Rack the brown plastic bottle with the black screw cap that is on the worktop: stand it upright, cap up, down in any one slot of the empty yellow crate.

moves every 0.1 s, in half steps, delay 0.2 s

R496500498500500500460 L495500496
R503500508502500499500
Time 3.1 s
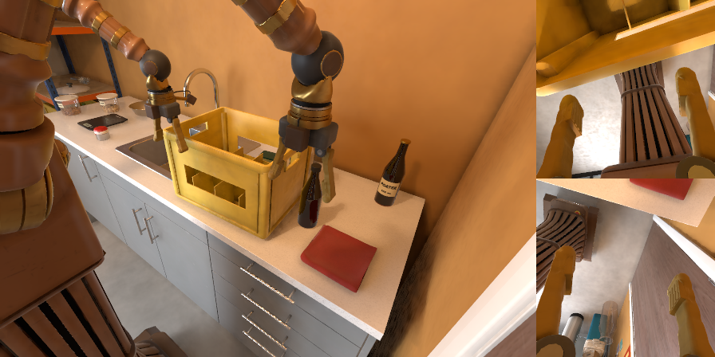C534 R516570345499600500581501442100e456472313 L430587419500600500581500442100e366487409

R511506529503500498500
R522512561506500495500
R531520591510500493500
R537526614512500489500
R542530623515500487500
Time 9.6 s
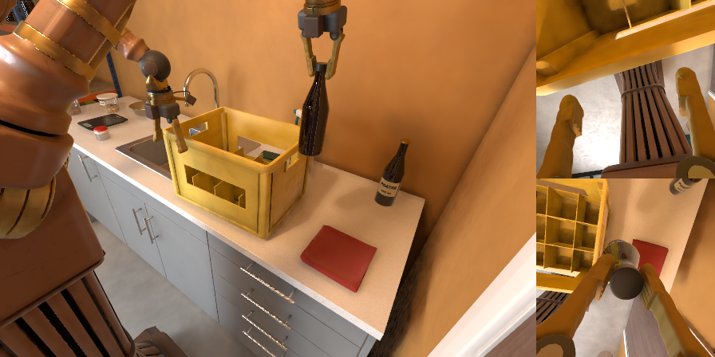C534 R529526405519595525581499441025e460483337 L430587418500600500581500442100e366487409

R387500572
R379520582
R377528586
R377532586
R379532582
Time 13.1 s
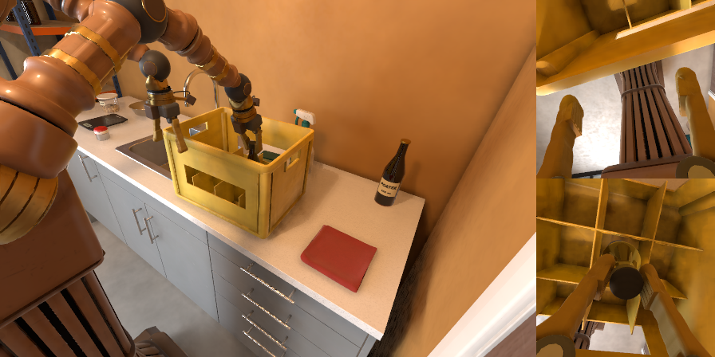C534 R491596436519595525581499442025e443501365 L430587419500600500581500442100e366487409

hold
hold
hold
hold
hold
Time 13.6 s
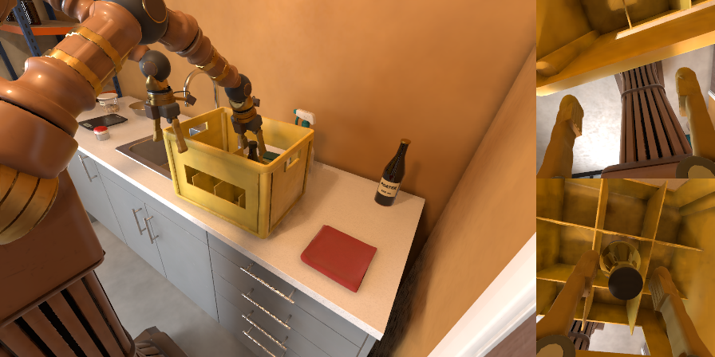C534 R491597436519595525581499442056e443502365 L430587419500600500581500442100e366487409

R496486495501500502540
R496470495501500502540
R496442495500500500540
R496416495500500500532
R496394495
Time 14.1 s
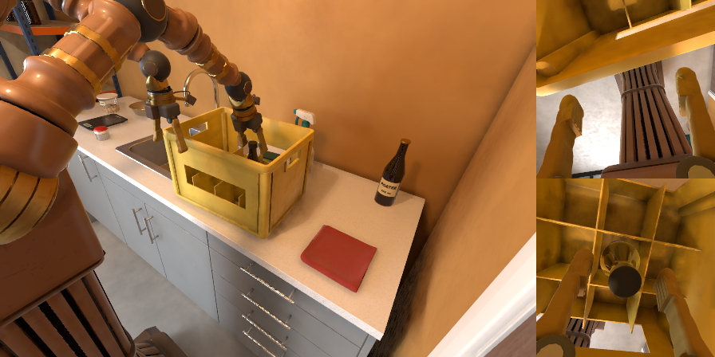C534 R491593436518595525581500442087e442500364 L430587419500600500581500442100e366487409

R496384495
R496392495
R496410495
R496436495
hold
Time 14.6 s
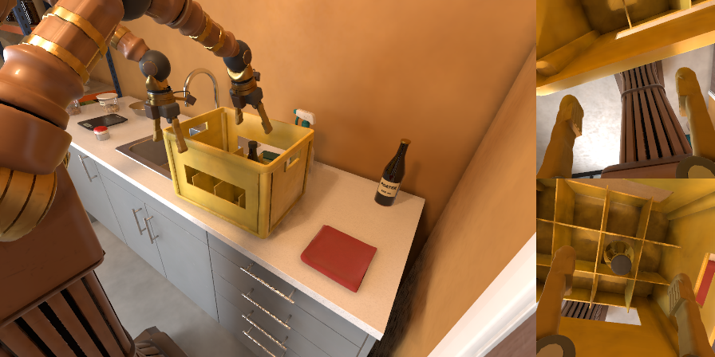C534 R491574436518595525581500442100e439492359 L430587418500600500581500442100e366487409

R496482495
hold
hold
hold
hold
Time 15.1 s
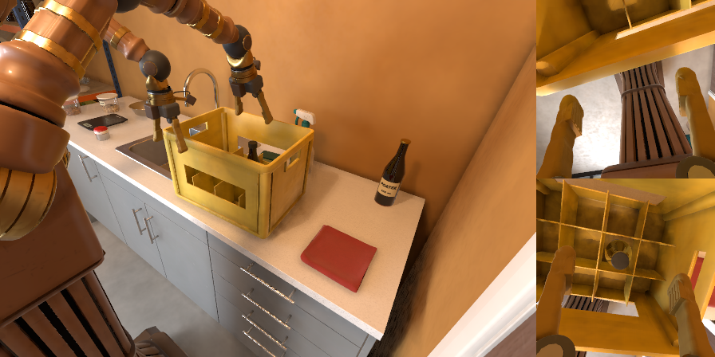C534 R491570436518595525581500442100e439490358 L430587419500600500581500442100e366487409

hold
hold
hold
hold
hold
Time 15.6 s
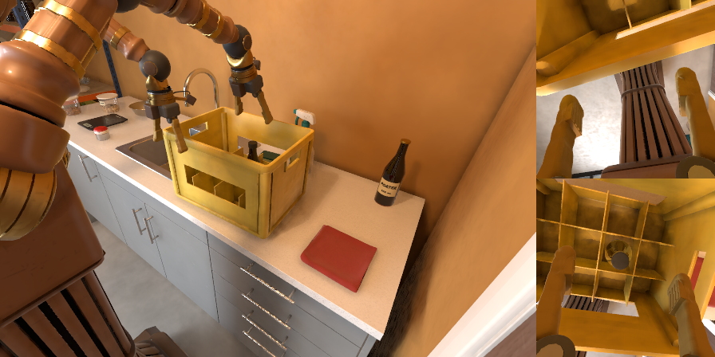C534 R491569436518595525581500442100e439490358 L430587419500600500581500442100e366487409

hold
hold
hold
hold
hold
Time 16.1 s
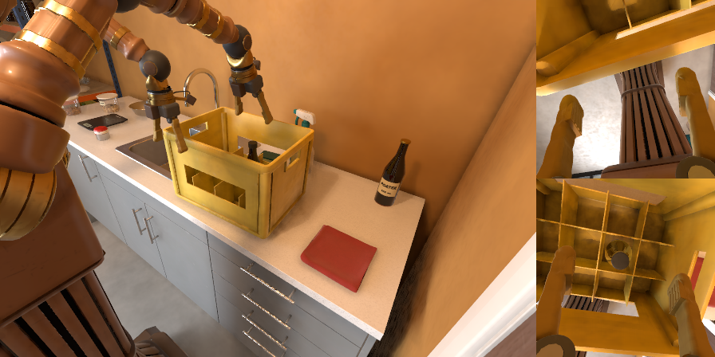C534 R491570436518595525581500442100e439490358 L430587419500600500581500442100e366487409

hold
hold
hold
hold
hold
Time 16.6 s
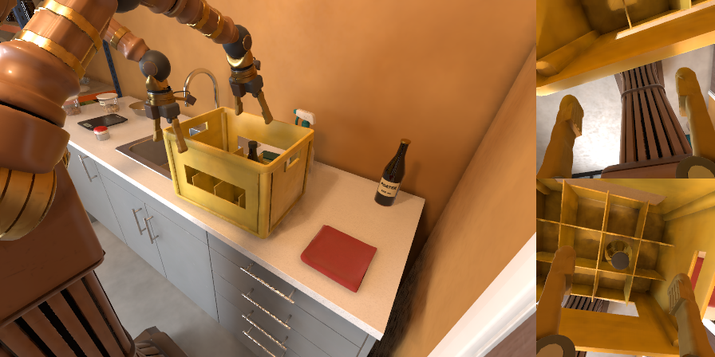C534 R491570436518595525581500442100e439490358 L430587419500600500581500442100e366487409

done
